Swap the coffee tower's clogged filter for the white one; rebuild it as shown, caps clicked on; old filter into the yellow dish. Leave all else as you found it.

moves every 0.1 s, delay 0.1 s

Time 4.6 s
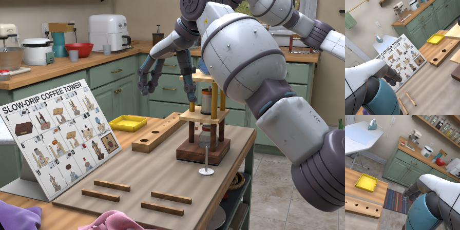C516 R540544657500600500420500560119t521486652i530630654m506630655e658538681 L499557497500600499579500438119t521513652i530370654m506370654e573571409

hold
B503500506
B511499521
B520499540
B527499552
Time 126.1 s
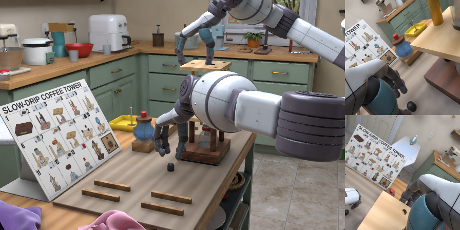C516 R520551577507600497407507536061t522517653i534599655m509599654e611522658 L501617540500600500574499433036t522471653i533414654m509413654e563552416

R501507499
R500505500
hold
hold
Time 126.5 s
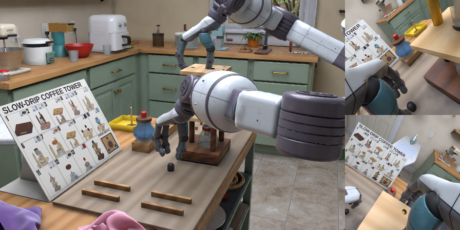C516 R520554577506600497407507536061t522517653i534599655m509599654e611524659 L501617540500600500574499433036t522471653i533414654m509413654e563552416

hold
hold
hold
R500504500
R500509500e501501502
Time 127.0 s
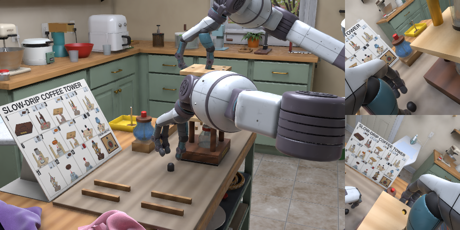C516 R521555577506600497407507536061t522517653i534599655m509599654e611524659 L501617540500600500574499433036t522471653i533414654m509413654e563552416

R500512500
R500510500t502520497i500491499m498490498
R500506500
hold
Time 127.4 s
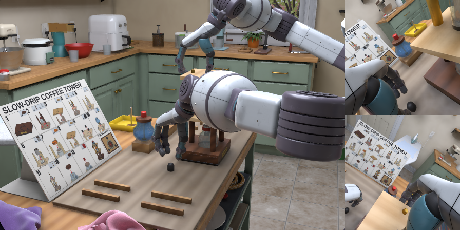C516 R521559577506600497407507536061t522517653i534599655m508599654e611525660 L501617540500600500574499433036t522471653i533414654m509413654e563552416

hold
R500500499t501515498i500493499m500493499 L500505501
Rt500505500i500497500m500498500 L499512502500499501500
Rt500499500i500501500m500501500 L499519502
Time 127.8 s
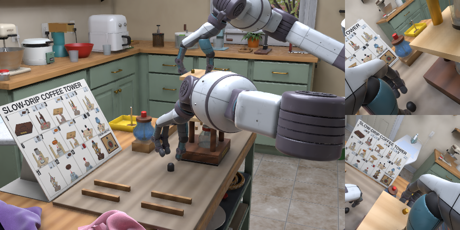C516 R521559577506600497407507536062t522517653i534599654m508599654e611525660 L501620540500600500575500433036t522471653i533414654m509413654e563552416

L499522502
R500494500t500499500i500501500m500501500 L500519501501500500500
R500487500i500501500m500501500 L500514500
R500478500t500497500i500503500m500503500 L500507499
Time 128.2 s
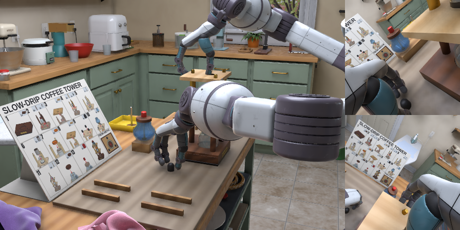C516 R520557577507600497407507536065t522515653i534601655m508601654e611525659 L500627541500600500575500434036t522471653i533414654m509413654e562553417

R500473499t500494500i500506500m500506500 L500502500
R500476499
R500484500m501503500e502490495
R500493500m501501500
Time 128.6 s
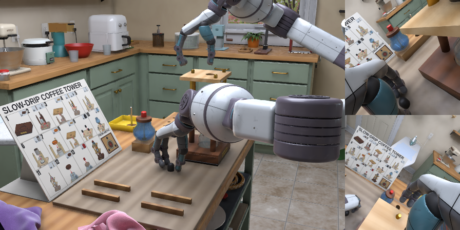C516 R520547577507600497407507536076t521510653i534606655m508606654e611520657 L500628541500600500575500434036t522471653i533414654m509413654e562553417

R500497500
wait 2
Lt500497500i500502500m500503500
Lt500496500i500504500m500505500
Lt500496500
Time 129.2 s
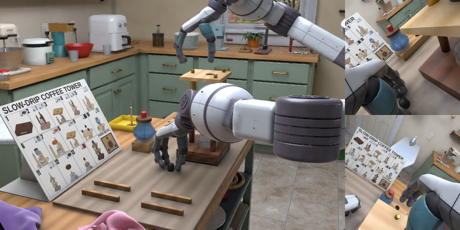C516 R520547577507600497407507536077t521509653i534606655m509606654e612520657 L500628541500600500575500434032t522468653i533415654m509416654e562553417

Lt500496500i500504500m500505500
Lt500496500i500504500m500505500
Li500504500m500505500
Lt500497500i500504500m500505500
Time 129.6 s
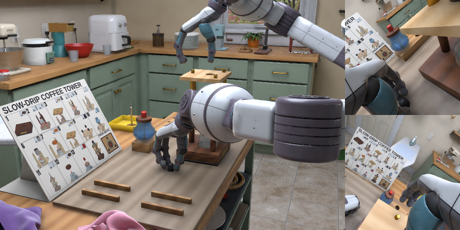C516 R520547577507600497407507536077t521509653i534606655m509606654e612520657 L500628541500600500575500434023t522464653i533420654m509421654e562553417

Lt499497500i500504500m500505500
Lt499496500i500504500m500505500
Lt500496500i500504500m500505500
Lt500501500i500504500m500500499
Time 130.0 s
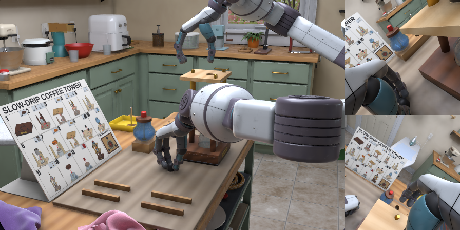C516 R520547577507600497407507536077t521509653i534606655m509606654e612520657 L500628541500600500575500434016t521462653i533424654m509426655e562553417

Li500502500m500499499
Lt500495499i500500499m500503499
Lt501490498i500501499m500505499
Lt501492498i500500499m500504499
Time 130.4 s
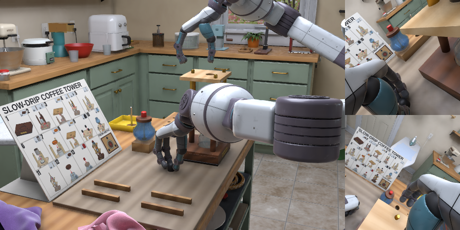C516 R520547577507600497407507536077t521509653i534606655m509606654e612520657 L500628541500600500575500434015t521462653i534426654m509426654e562553417

Li500502500m500504499
hold
hold
R503498508t500505500i500496500m500497500 L500491500t499494499i499503499m499505498
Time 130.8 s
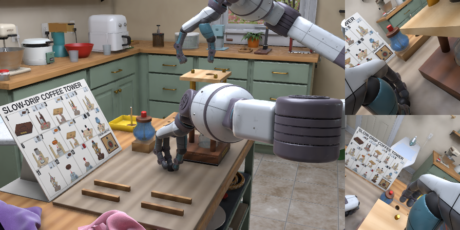C516 R520547577507600497407507536077t521509653i534606655m509606654e612520657 L500628541500600500575501434014t522461653i534425655m509426655e562553417

R507496519500498501500t500508500i500493500m500493500 L501481500
R512495533500497501500t500511500i500490500m500490500 L503470499t500493499
R516495544500496501500t500511500i500489500m500489500e526507534 L506463499499499500500m500504498e505496496
R518499550500495501500t500510500i500489500m500489500e532508538 L509454497500498500500
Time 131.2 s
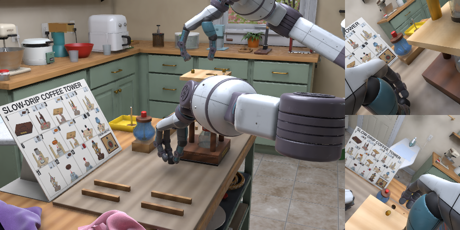C516 R524545589505600498406506533057t522520653i534596655m509597654e619522666 L501617540499600500575501434014t522461654i533426654m509427655e564552415

R519505550500494501500t500509500i500494500m500490500 L512448496500497500500t500492498m500505498
R516522543500494500500t500502500i500495500m500495500 L513445494500497500500t500491497i500503499
R512538533500494500500t500502500i500496500m500497500 L514444495499497499500t500490497
R507550523500494500500t500502500e518532527 L514445495499497499500
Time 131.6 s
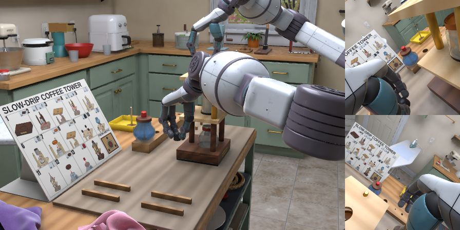C516 R531550605504600498403504525042t522526653i534589655m509588654e629527679 L506598539499600501577502437013t522460653i534426654m509427655e566549413

R505554516501494501500t500503500m500497500e516531523 L514445495499497499500t500491498
R504555510501494501500t499500500m500499500e513530519 L516444497500497499500
R504556508500495501500t500501500e511533517 L518444500500497499500
R503556508500495501500m500501500e510534515 L522447507499497499500
